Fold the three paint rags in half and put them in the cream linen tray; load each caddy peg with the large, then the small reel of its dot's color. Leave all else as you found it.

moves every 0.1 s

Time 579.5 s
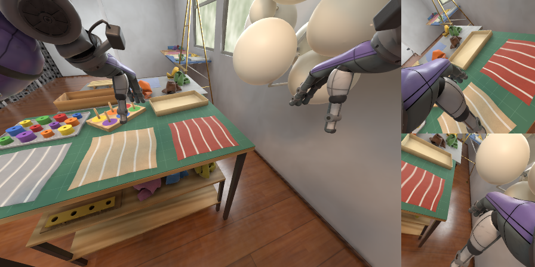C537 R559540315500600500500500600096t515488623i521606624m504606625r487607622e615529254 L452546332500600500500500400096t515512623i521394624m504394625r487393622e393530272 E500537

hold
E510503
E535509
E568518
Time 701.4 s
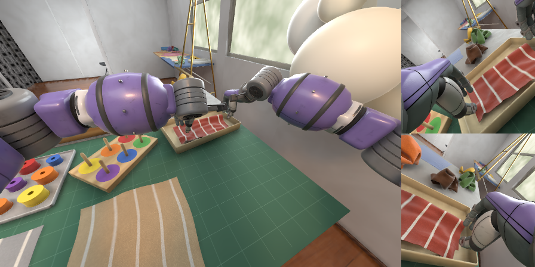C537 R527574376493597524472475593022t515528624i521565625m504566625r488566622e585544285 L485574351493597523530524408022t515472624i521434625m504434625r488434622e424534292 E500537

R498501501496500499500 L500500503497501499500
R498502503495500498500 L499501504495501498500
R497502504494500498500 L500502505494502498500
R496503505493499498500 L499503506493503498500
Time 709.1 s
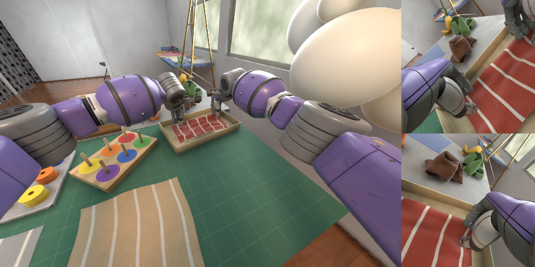C537 R516585392499600506482494598022t515528624i521565625m504565625r488566622e549541296 L476586374499600504514505401023t515472624i521435625m504435625r488434622e426540293 E500537

R496510507 L498510504
R497510505 L498507503
R498508503500500500500 L499506501
R499505502 L499504500
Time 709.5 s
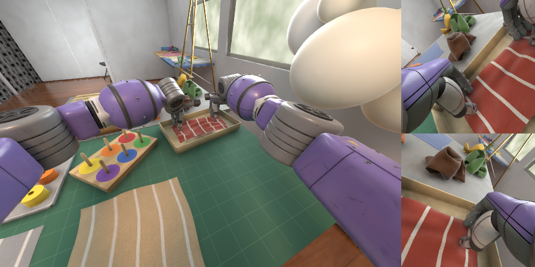C537 R515589394499600506482494598022t515528624i521565625m504565625r488566622e539541296 L475589375499600505514505401023t515472624i521435625m504435625r488434622e427541293 E500537

hold
hold
hold
R500495500 L500496500
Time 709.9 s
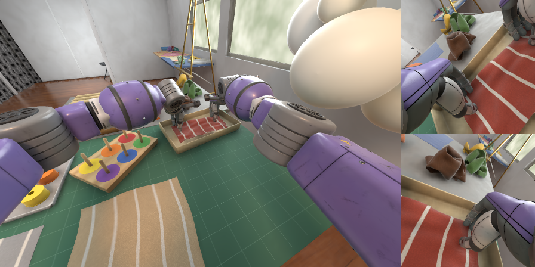C537 R515590395499600506482494598022t515528624i521565625m504565625r488566622e537540296 L475590375499600505514505401022t515472624i521435625m504435625r488434622e426541293 E500537

R500490500 L500490500
R500485499 L500484499500501499500
R500482498 L500481499
R501481497501500500500e522491502 L500481498501500500500
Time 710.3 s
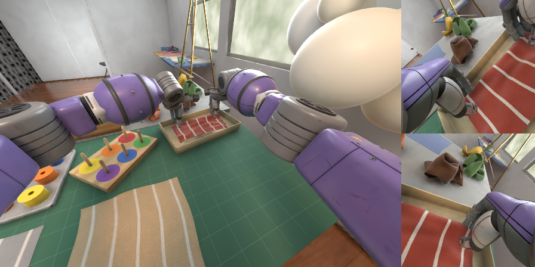C537 R515584395499600506482494598022t515528624i521565625m504565625r488566622e541538296 L475585375500600505513505401022t515472624i521435625m504435625r488434622e426539293 E500537

R501481496 L501481496
R503482492501500501500 L503481492501500500500
R504483489502500501500 L504483488502500500500
R506484485502500501500 L506484484503500501500e492490497
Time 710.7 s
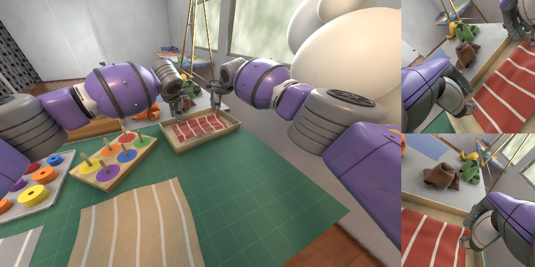C537 R516575391499600509482491598022t515528624i521565625m504565625r488566622e553535296 L476576372499600507514507401022t515472624i521435625m504435625r488434622e423536292 E500537

R507485482502500501500 L507485480503500501500e492490497
R509487478503500500500 L509488476503500500500e490492496
R509489475503500501500 L510489473503500500500
R509492475503499501500 L510492472503500501500
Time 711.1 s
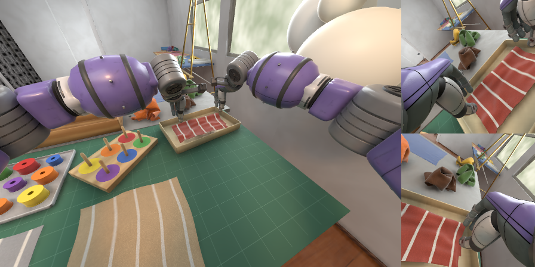C537 R519569382498599514482486597022t515528624i521565625m504565625r488566622e570533292 L480570361499599513514513402022t515472624i521435625m504435625r488434622e419532291 E500537

R509495477503499501500 L509494475504500501500
R507498482 L508497481
R504499488501500500500 L506499487501500500500
R502499494 L503500493
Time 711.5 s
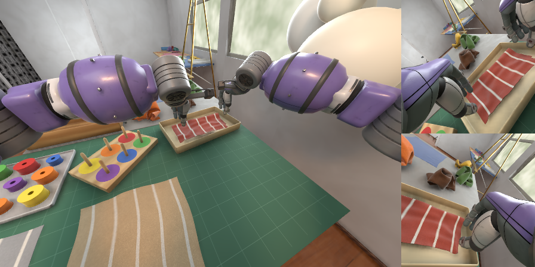C537 R522568374497598517482482597022t515528624i521565625m504565625r488566622e580532288 L483568353498598517513517402022t515472624i521435625m504435625r488434622e418532290 E500537

hold
R500500500 L500500500
hold
hold
B496500501
